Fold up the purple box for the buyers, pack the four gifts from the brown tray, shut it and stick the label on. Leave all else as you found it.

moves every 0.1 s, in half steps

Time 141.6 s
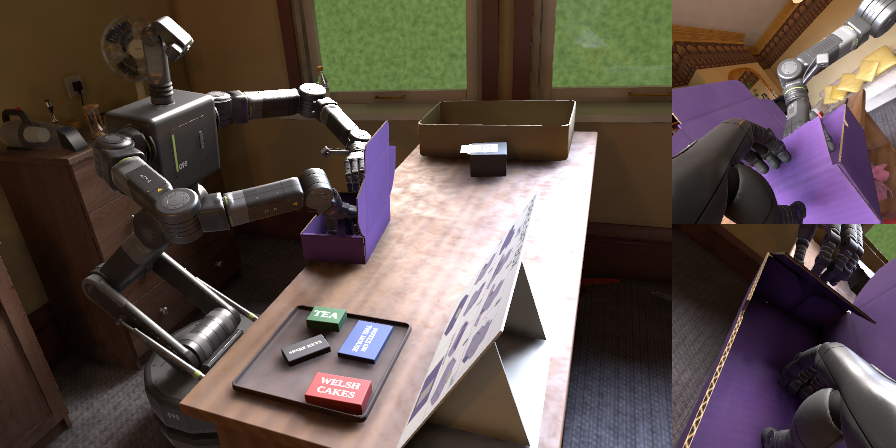C526 R486662559501600500554499584046t515515625i521577626m503577626r488578622l472580609e400615520 L495646602494574433507567573047t515483624i522421626m504422625r488421621l473420609e468603715

Rm501502500 L500520477531528494500
L503520480533518494500i499503500
Ri501502500 L504522485531510494500i499506499m500499501
Rt498506499i501502500m500499500 L504524486529504493500i499506499
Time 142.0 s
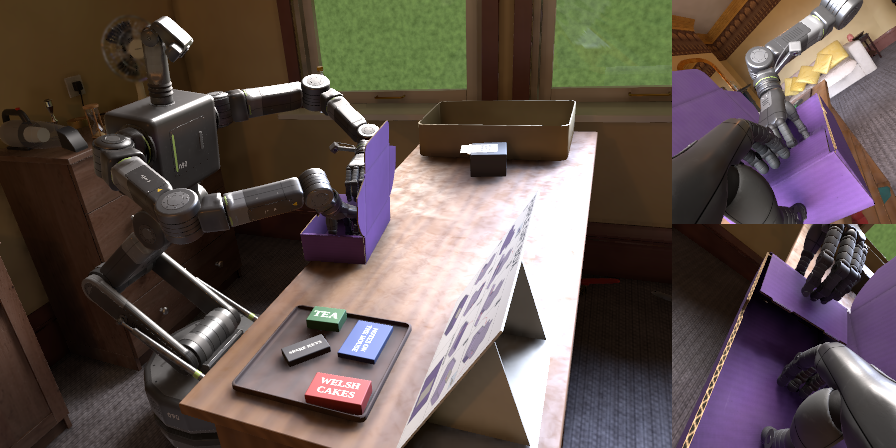C526 R486662559501600500554499584047t515516625i521577626m504579626r488578622l472580609e400615520 L496650599488585448520553582050t515484624i522417626m504422625r488421621l473420609e472595704

L501526488529500493500
Ri501502500 L499528489531500492500m500501501
L498528491533500493500i500501500
L500520494522500494500m500503500
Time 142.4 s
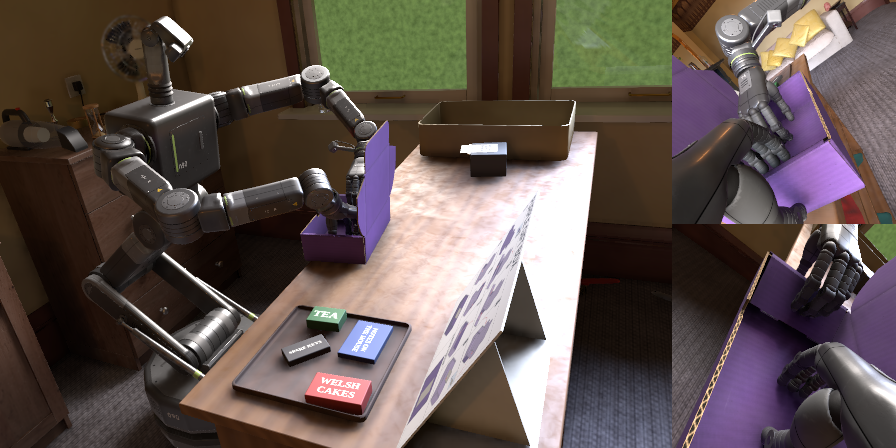C526 R486662559501600500554499584047t515516624i521578625m504579625r488578622l472580609e400615520 L496655598492595469523532592049t515485624i521421625m504420626r488421621l473420609e474586695

Rm499498500
hold
hold
Rm500498500
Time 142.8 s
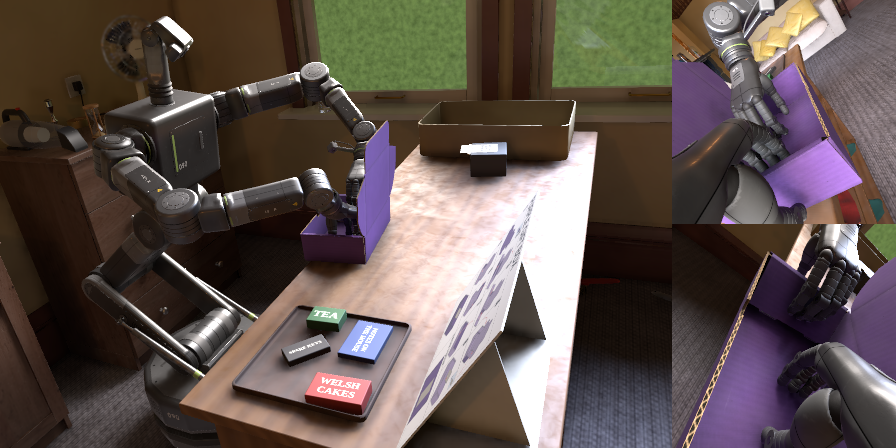C526 R486662559501600500554499584047t515516624i521578625m504578625r488578622l472580609e400615520 L496657598494596473524528593048t515485624i521422625m504421626r488421621l473420609e474585693

L498500499502500501500t500499500r500501500
L497502495518498497500t500495500m500501500r500505500l500504500
L497504489542498491500i500500501e497442435
Ri500502500m500498500 L497502487553498488500r500499500l500504500e492432415
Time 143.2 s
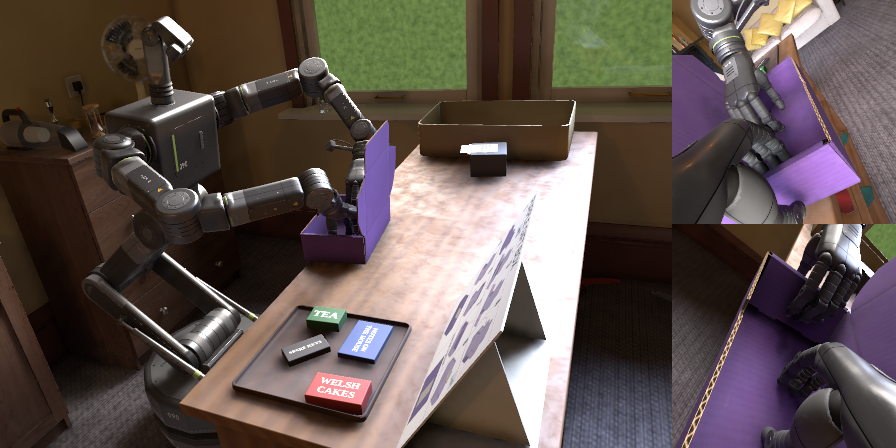C526 R486662559501600500554500584047t515515624i521577625m504578625r488578622l472580609e400615520 L496657598495598480523520595045t515482624i521422625m504422625r488423621l473422609e474579688

L498502491553498488500t500496500l500504500e489444412
L501502498542498489500i500500499l500504500e487460432
L501504502533500493500t500497500i500500499l500504500e490480452
L503504505522500496500t500497500l500504500e497498474
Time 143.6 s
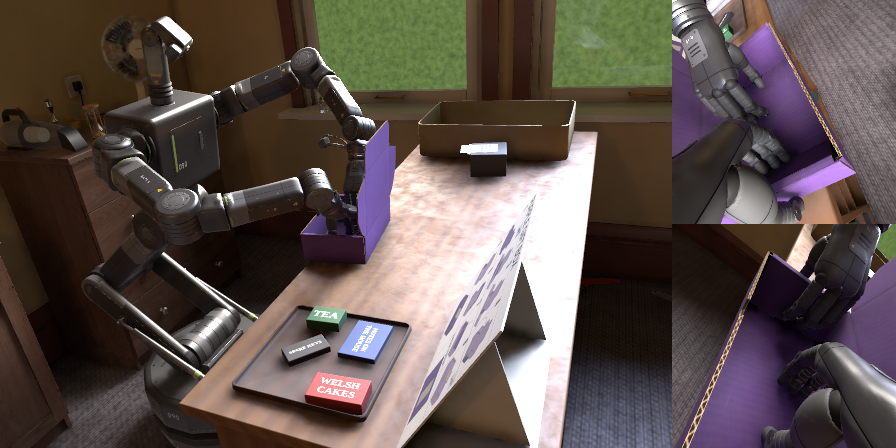C526 R486662559501600500554500584046t515516624i521578625m504578625r488578622l472580609e401615520 L496657598504599516523483596041t515478624i521422625m504421625r488421621l472428609e472570674

Rt498506500 L503504505513500497500t500497500l500505500
L501504504t500497500l500505500
Ri500501501m501499500 L500502506t500497500l500505500e504510507
L502502507t500497500l500500499e505514518
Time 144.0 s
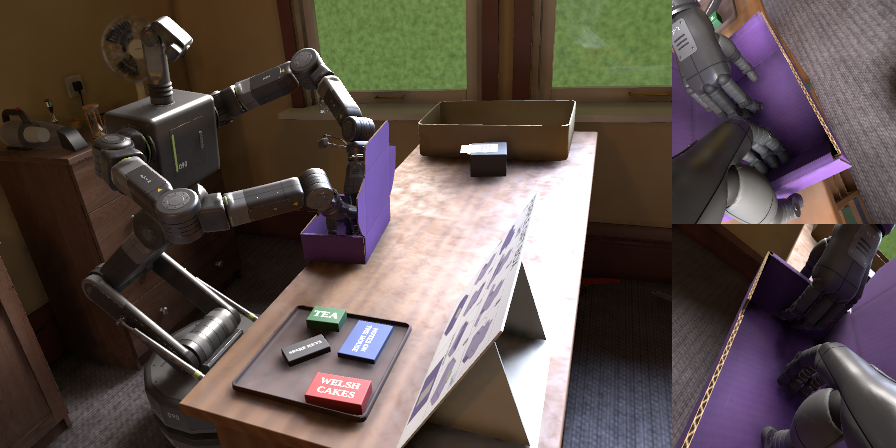C526 R486662559501600500554500584046t515516624i521578625m504578625r488578622l472580609e401615521 L496658599506597522522477595038t515475624i521422625m504422625r488421621l472432610e472571672

Re498508499 L504502509t500497500l501499500e504512516
L502502509t500497500e503508511
Rm500501500 L502498509t500497500e502506515
Lt500497500l500501500e504514516
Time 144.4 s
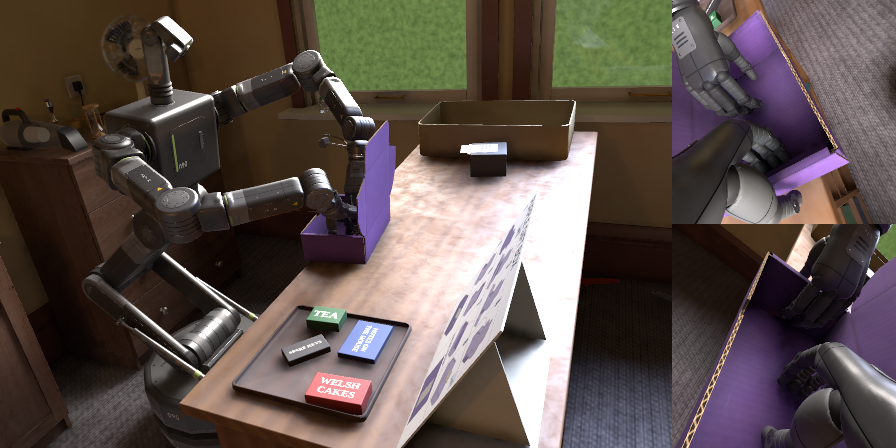C526 R486662559501600500554499584046t515516624i521578626m505577625r488578622l472580609e400614520 L496658600506597522523477595035t515471624i521422625m504421626r488421621l473429610e473573675

Rt499505500 L502500507498498501500t500497500l500500499
L502500507495498503500m500501499
L502500507493500502500t500498500
Ri501500500 L500500506484500504500t500498500l500501500
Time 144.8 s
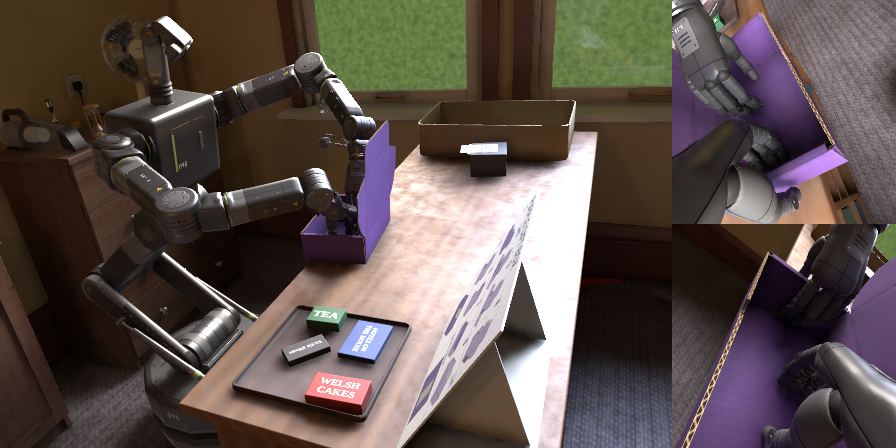C526 R486662559501600500554499584046t515516624i521578626m505578625r488578622l472580609e400614520 L497658600505598519523480595033t515468624i521421625m504419625r488420621l472427609e473575678

Ri501500500 L502498507473500507500t500498500m500501500r499500500l500501500
Ri500499500 L502498509464498509500t499498500
L504498509460498510500t499498500
L504498509462500508500t500498500l500501500
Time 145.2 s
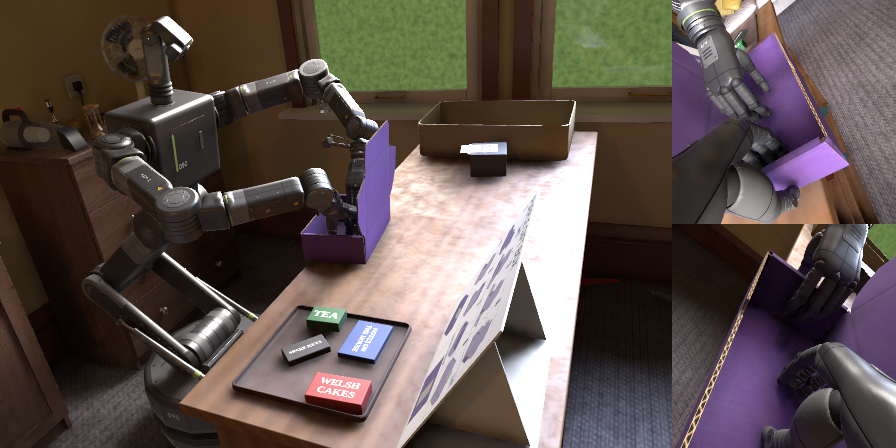C526 R486662559501600500554500584046t515516625i521578625m505578625r488578622l472580609e401614520 L496658601500600498523502597030t515466624i521422625m504420625r487420621l472425609e474583690

Rt499505500 L504500507467500507500t500498500r501500500
Lt500498500l500502500
L502502501502498501500t500498500l501502500
L499502496522498496500t500498500
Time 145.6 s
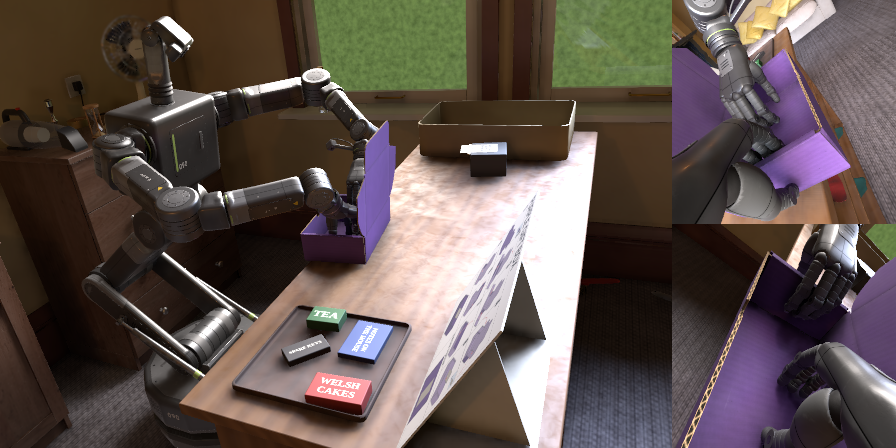C526 R486662559501600500554500584046t515516625i521577625m505578625r488578622l472580609e401614520 L497658601496599484523516596028t515464624i521422625m504420625r488420621l472424609e474589695

L500506492534498491500t500498500l500502500
L498508491540500490500t500498500
Rt500505499i500501500 L498508491540500490500t501493497i500505500m500503499r500501500l499500500
L499504496529498493500t503479490i500513498m500507498r500503500
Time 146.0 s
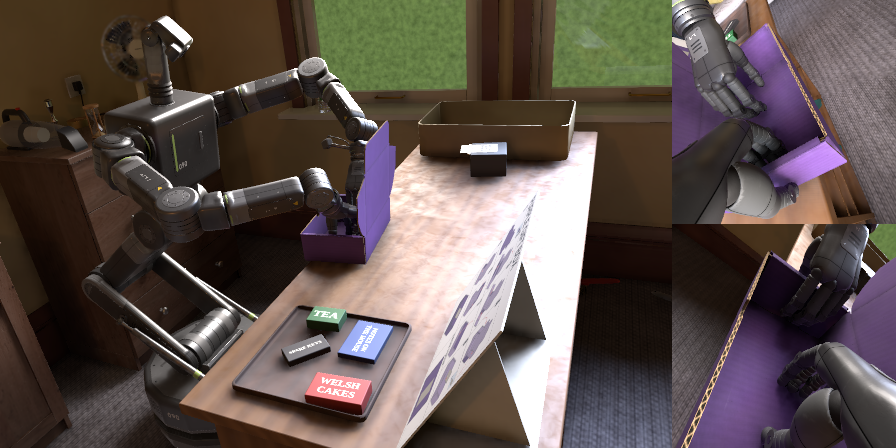C526 R486662559501600500554500584046t515516625i521578625m505578625r488578622l472580609e401614520 L497659601503599511523489597026t515462624i521422625m504420625r488420621l472425609e474579682

L501502498t504468482i499519496m500511497r500505500l500501500
Rm499500500 Lt505467482i499518496m500510498
Lr500505499
Rt500505500 Lt505469483r500505499l500499500
